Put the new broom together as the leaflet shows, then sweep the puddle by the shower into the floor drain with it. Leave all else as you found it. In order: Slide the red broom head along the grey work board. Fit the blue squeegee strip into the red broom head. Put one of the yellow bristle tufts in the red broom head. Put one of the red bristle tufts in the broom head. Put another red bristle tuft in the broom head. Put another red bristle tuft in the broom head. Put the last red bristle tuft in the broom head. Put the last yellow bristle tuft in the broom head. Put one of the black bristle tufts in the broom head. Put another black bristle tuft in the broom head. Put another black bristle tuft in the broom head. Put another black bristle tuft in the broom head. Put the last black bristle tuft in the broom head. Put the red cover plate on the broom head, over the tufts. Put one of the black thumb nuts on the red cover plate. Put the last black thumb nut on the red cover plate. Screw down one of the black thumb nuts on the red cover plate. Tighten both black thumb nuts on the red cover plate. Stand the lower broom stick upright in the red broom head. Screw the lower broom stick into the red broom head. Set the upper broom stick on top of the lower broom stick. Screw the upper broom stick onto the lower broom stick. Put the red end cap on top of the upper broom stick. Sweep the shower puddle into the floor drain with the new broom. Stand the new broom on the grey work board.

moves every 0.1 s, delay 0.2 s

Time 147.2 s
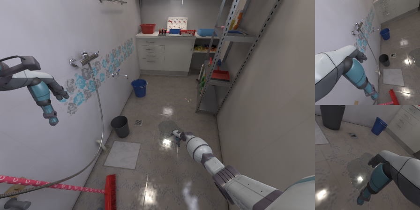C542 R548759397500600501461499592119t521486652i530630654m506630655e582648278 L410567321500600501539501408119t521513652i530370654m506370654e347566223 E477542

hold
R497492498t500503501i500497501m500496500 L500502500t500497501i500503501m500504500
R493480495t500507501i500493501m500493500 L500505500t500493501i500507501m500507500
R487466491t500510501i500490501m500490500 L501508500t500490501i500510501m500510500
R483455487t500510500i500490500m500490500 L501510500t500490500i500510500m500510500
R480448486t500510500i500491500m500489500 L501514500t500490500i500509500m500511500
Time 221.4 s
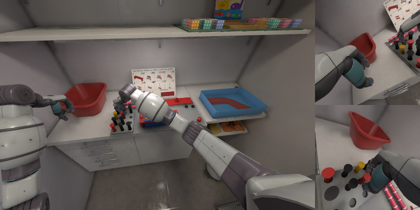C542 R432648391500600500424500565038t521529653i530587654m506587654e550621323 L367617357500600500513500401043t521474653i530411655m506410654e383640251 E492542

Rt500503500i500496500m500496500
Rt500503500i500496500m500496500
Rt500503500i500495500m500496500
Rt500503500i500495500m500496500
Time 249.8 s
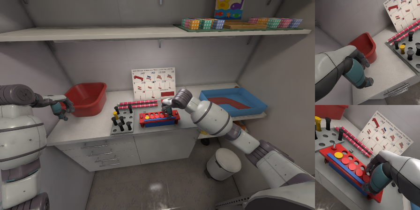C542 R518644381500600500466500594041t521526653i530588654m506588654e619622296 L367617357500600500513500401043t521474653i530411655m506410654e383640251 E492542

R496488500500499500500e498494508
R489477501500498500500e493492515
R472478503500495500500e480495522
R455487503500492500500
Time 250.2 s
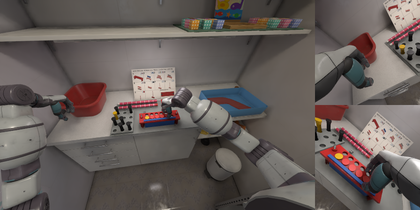C542 R516641381500600500465500594040t521528653i530588654m506588654e619621297 L367617357500600500513500401043t521474653i530411655m506410654e383640251 E492542

R444496504500490500500
R442499504500489499500
R442500504500489500500
R443499504500489500500
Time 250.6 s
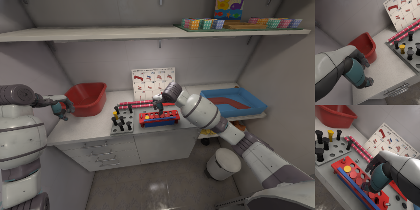C542 R496636383500600500453500588040t521528653i530588654m506588654e604622309 L367617357500600500513500401043t521474653i530411655m506410654e383640251 E492542

R444500504500489500500
R443500504500489500500
R443500504500490501500e458495518
R443500504500490501500
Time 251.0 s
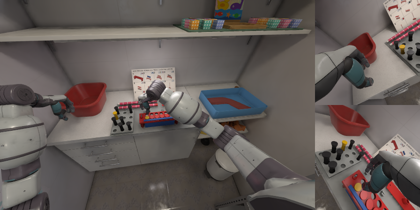C542 R476636385501600500442501581040t521528653i530588654m506588654e590622316 L367617357500600500513500401043t521474653i530411655m506410654e383640252 E492542

R444499504501489501500
R443501504501489501500
R443502504500491501500
R443502504500493501500
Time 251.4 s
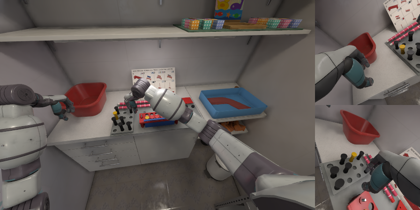C542 R452636386501600500430501572040t521528653i530588654m506588654e572619323 L367617358500600500513500401043t521474653i530411655m506410654e383640252 E492542

R444504504501495500500
R446506504
R455506503
R466505502
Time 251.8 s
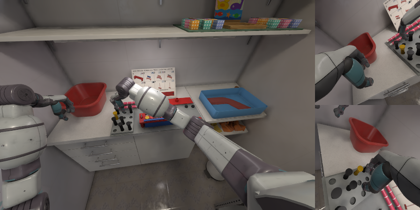C542 R429637388501600500424501565040t521528653i530588654m506588654e552616327 L367617357500600500513500401043t521474653i530411655m506410654e383640252 E492542

R482503501
R494502500500500501500
hold
hold
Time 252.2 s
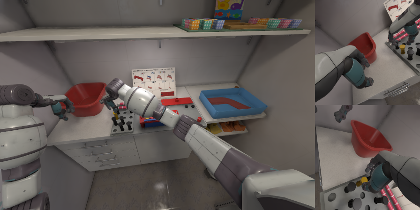C542 R417639389501600500424501565040t521528653i530588654m506588654e539614328 L367617357500600500513500401043t521474653i530411655m506410654e383640252 E492542

hold
R501510502500500501500e505502500
R502519504
R503524504
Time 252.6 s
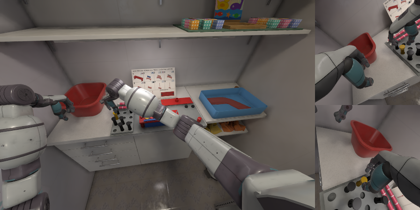C542 R417639389500600500424500565040t521528653i530588654m506588654e538614327 L367617358500600500513500401043t521474653i530411655m506410654e383640252 E492542

R501519502
R500512500
hold
hold
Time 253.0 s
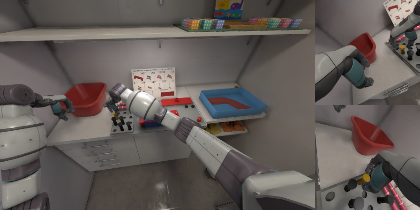C542 R418647390500600500424500565040t521528653i530588654m506588654e540616326 L367617357500600500513500401043t521474653i530411655m506410654e383640251 E492542

hold
hold
Rt500504500i500498500m500496500
Rt500505500i500496500m500495500
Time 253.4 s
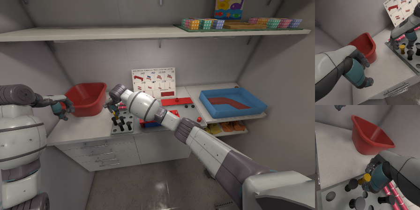C542 R418648390500600500424500565040t521528653i530588654m506588654e540617326 L367617357500600500513500401043t521474653i530411655m506410654e383640252 E492542

Rt500505500m500495500
Rt500504500i500497500m500495500
Rt500504500i500496500m500495500
Rt500504500m500495500
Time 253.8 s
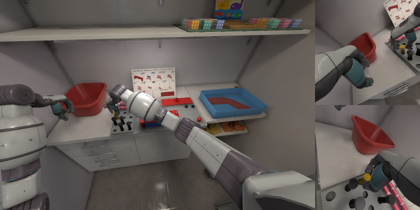C542 R418648390500600500424500565031t522533653i530584654m506583654e540617326 L367617357500600500513500401043t521474653i530411655m506410654e383640251 E492542

Rt500504500i500496500m500495500
Rt500499500i500501500m500495500
Rt500502500i499500500m500499500
Rt500508498i499496499m500499499
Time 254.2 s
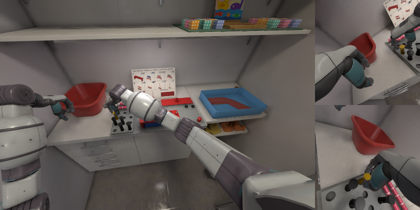C542 R418648390500600500424500565024t522535654i530582655m506577655e540617326 L367617357500600500513500401043t521474653i530411655m506410654e383640251 E492542

Rt501514497i500493499m500498499
Rt501512497
Ri500492498m500496498
Rt501511497
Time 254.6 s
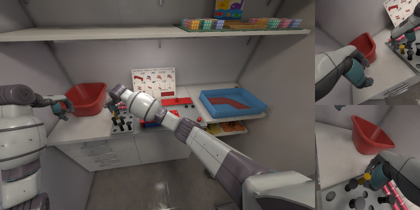C542 R418648390500600500424500565022t522537653i530582655m505577655e540617326 L367617357500600500513500401043t521474653i530411655m506410654e383640251 E492542

hold
Rt501512497i499491498
R500493500
R500482500
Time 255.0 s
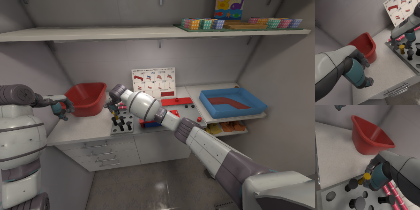C542 R418648390500600500424500565021t522537653i530582655m505576654e540617326 L367617357500600500513500401043t521474653i530411655m506410654e383640251 E492542

R500470500t501513497
R500463500
R500456500i500490497m501496499
R500449500t501513496
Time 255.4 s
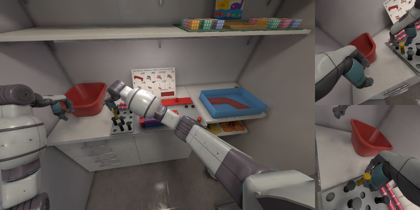C542 R418640390500600500424500565021t522537653i530582655m505576654e540615327 L367617357500600500513500401043t521474653i530411655m506410654e383640251 E492542

R511452500500502500500t501514496
R531466499500505500500
R549484498500507500500t501515496i500489497e540503502
R557494497500508500500
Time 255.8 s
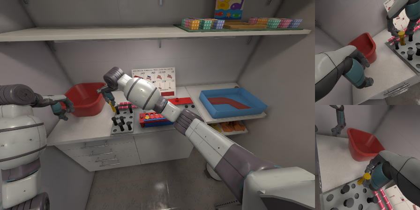C542 R421621390499600500425499566021t522537653i530582655m506576654e539608332 L367617357500600500513500401043t521474653i530411655m506410654e383640252 E492542

R559498497500508500500
R559501497499508499500
R558501497499508499500
R558500497499509499500
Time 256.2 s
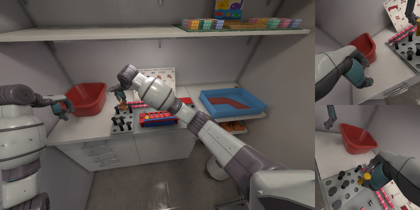C542 R443618388499600501432498574021t521537653i531582655m506576654e556611331 L367617357500600500513500401043t521474653i530411655m506410654e382640251 E492542

R559501497499509499500
R560501497499508500500e548504487
R560501497500508500500e549502485
R560501497500508499500
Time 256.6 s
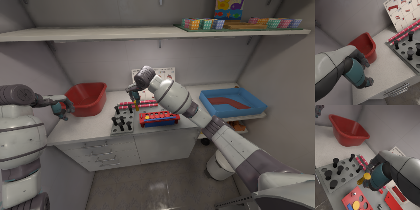C542 R470618387499600501443499582021t521537653i531582655m506576654e580615324 L367617357500600500513500401043t521474653i530411655m506410654e383640251 E492542

R559500497499508499500
R558500497499509499500
R558501497499509500500
R558500497500508500500
